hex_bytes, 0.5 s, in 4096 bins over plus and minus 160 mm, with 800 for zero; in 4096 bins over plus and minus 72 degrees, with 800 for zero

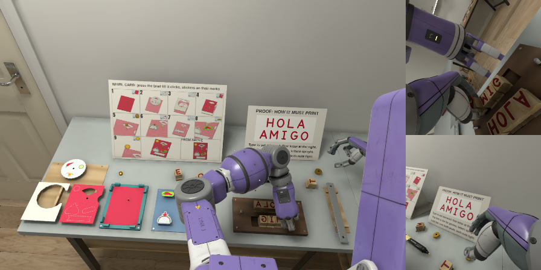R 496 762 600, -48 87 8, -10 -14 99, 36, tips 15 21 125, 24 72 125, 6 72 125, -10 41 66. L 311 840 409, 44 90 -2, 4 0 100, 21, tips 15 -28 124, 24 -64 125, 6 -65 125, -11 -43 56. Base. Camera 894, 3 74 67, 100 -5 0

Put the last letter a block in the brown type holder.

8008008008008008009EF80080080080080080080080080080080080085880484E7E882D7FCEEE800800800800800800800800800800800800800800800
